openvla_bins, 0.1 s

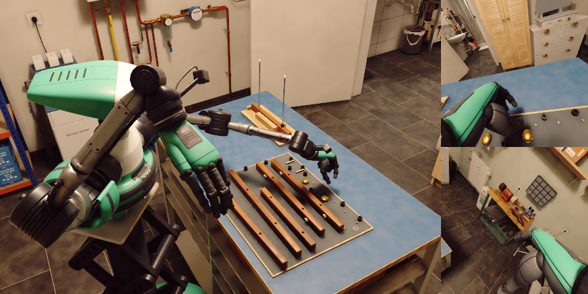R -29 78 754, 4 81 59, 70 40 -60, 96, tips 15 -12 123, 21 106 124, 4 106 125, -13 107 122, -28 104 102. L 414 115 1524, 30 90 31, -73 42 -54, 14, tips 15 -26 125, 15 -68 125, 7 -44 74, -10 -40 66, -21 -39 60. Base. Camera 1096, -5 -81 -58

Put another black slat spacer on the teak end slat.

128 128 128 128 128 128 255 128 128 128 128 128 128 128 128 128 128 128 128 128 128 128 133 140 124 127 133 131 38 128 128 128 128 128 128 128 128 128 128 128 128 128 128 128 128 128 128
